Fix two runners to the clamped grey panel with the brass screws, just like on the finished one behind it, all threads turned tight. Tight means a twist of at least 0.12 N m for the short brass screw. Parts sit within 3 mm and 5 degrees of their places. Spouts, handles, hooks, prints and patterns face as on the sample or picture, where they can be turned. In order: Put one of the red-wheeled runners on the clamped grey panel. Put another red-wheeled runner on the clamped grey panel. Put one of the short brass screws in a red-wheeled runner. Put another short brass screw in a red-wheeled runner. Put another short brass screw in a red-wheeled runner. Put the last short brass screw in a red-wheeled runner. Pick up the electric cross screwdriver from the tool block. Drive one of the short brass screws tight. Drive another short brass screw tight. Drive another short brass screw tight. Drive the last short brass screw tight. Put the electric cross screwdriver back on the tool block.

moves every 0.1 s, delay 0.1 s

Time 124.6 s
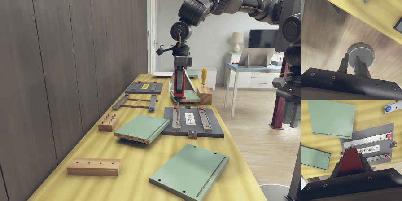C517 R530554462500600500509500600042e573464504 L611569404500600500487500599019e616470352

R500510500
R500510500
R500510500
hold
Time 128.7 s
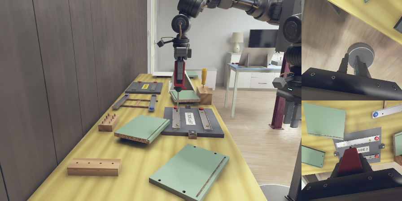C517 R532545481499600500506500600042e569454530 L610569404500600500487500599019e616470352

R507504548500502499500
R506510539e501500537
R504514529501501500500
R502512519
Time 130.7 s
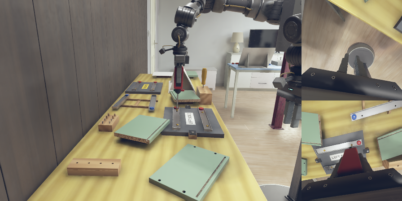C517 R534555504500600501509499600042e568459547 L611569404500600500487500599019e616470352

R500510501
hold
hold
R500510501
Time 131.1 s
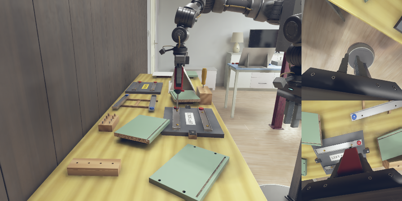C517 R534556504499600501509499600042e568459547 L611569404500600500487500599019e616470352

hold
hold
R500509501
R500510501
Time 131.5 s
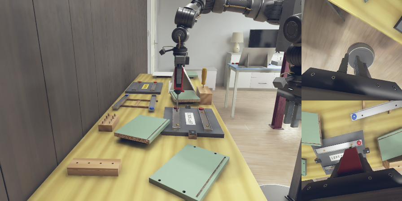C517 R534556504499600501509499600042e568460547 L611569404500600500487500599019e616470352

hold
hold
R500510501
hold
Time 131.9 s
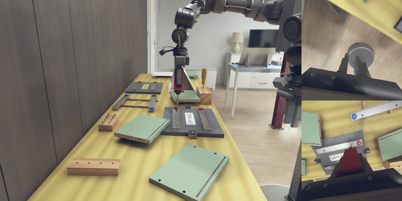C517 R534557504499600501509499600042e568460547 L611569404500600500487500599019e616470352

hold
R500510501
hold
R500510501
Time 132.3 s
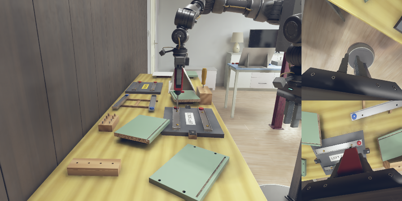C517 R534557504499600501509499600042e568460547 L611569404500600500487500599019e616470352

hold
R500510501
hold
hold
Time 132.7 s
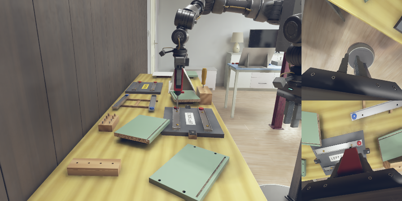C517 R534558504500600501509499600042e568461547 L611569404500600500487500599019e616470352

R500510501
hold
hold
hold
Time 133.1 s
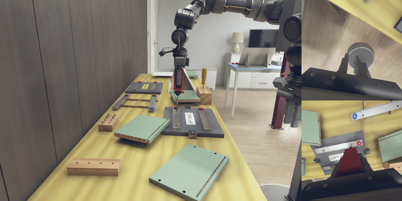C517 R534558504500600501507499600042e568461547 L611569404500600500487500599019e616470352

R500504501499499500500
R500496501499497500500
R500484501
R502472502
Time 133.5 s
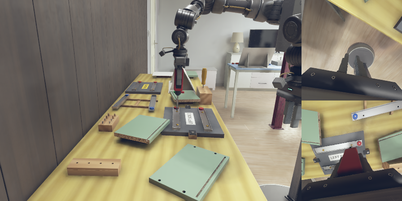C517 R534558504500600500505500600042e568460548 L611570404500600500487500599019e616470352

R511469511
R521474522
R530481534
R535487542500501499500
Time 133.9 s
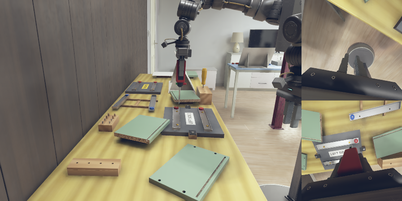C517 R540546511499600500505500600042e572451561 L611569404500600500487500599019e616470352

R538489545500502499500e520490551
R540489545e524491551
R541489545e527494551
R540490544500501499500e529499548
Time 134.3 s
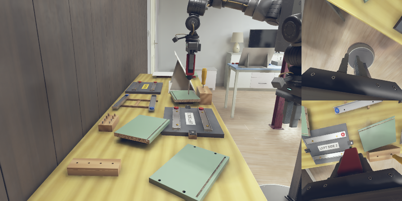C517 R554542527499600500506500600042e579448578 L610569404500600500487500599019e616470352

R539493545500502499500e533501549
R539496545e535506546
R536498541501501500500e534509542
R533500537501501500500e533511536
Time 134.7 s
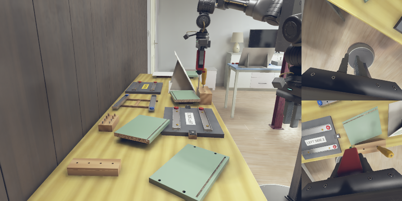C517 R573539548500600500508500600042e597450603 L610569404500600500487500599019e616470352

R526501528e527511527
R518501520e521509520
R509500510e511504510
hold
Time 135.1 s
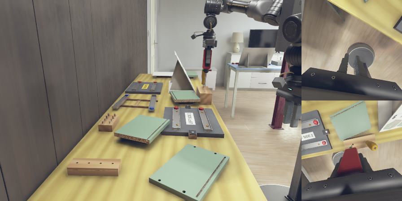C517 R582539559499600500509500600042e605454612 L611569404500600500487500599019e616470352

hold
hold
R501506500
R501513500
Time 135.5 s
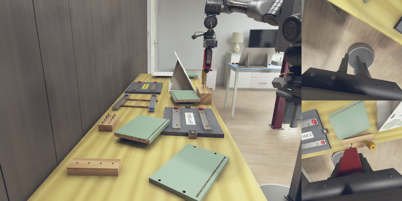C517 R582539559500600500509500600042e606454612 L610569404500600500487500599019e616470352

R500519500
R499522499
R500524500
R501524500
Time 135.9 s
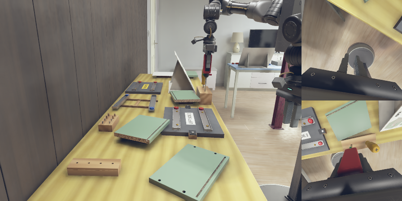C517 R583547559500600500509500600042e604458612 L611569404500600500487500599019e616470352

R501524500
R500522500
R500517500
R500511500
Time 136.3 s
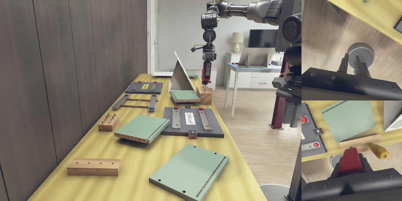C517 R582558559500600500509500600042e601463611 L611569404500600500487500599019e616470352

hold
R501500500
hold
hold
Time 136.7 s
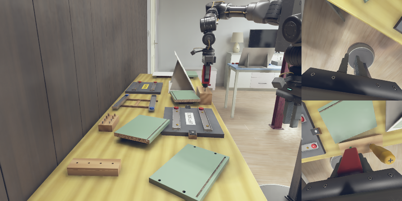C517 R582561559500600500509500600042e601465610 L611569404500600500487500599019e616470352

R500500500500500500520
hold
hold
hold
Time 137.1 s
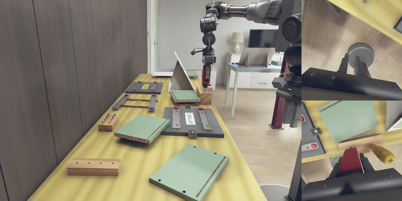C517 R582561560500600500509500600061e601465610 L611569404500600500487500599019e616470352

hold
hold
R500498500
R500491500
R501481499
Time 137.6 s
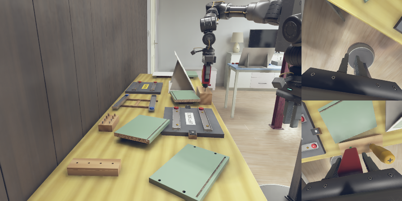C517 R582561560500600500509500600062e601465610 L611569404500600500487500599019e616470352

R501468500
R500457500500500500510
R500451500
R500452500500500499528e509476500
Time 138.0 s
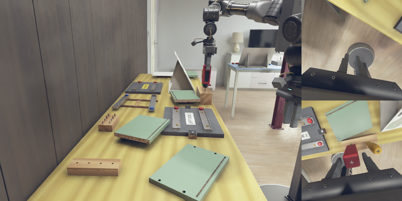C517 R582546559499600500509500600063e604460612 L611569404500600500487500599019e616470352

R500461500e508475499
R500470500e507477498
R501484500
hold
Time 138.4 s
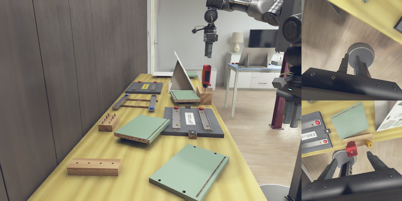C517 R583530559500600500509500600090e608449613 L611569404500600500487500599019e616470352

R500500500
hold
hold
hold
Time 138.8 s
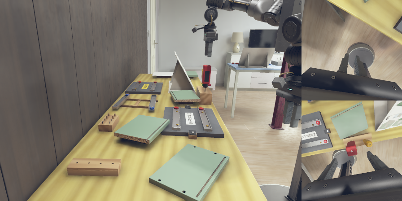C517 R582530559500600500509500600090e608449613 L611569404500600500487500599019e616470352

hold
hold
hold
hold
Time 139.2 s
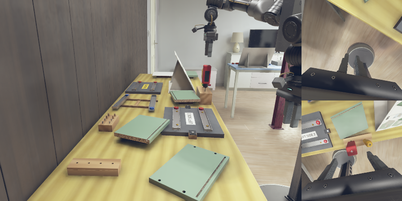C517 R583530559500600500509500600090e608449613 L611569404500600500487500599019e616470352

hold
hold
hold
hold
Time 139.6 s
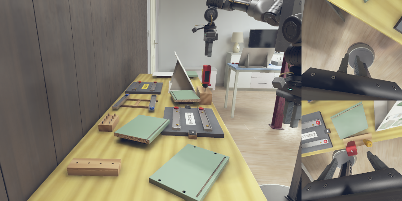C517 R582530559500600500509500600090e608449613 L611569404500600500487500599019e616470352

done
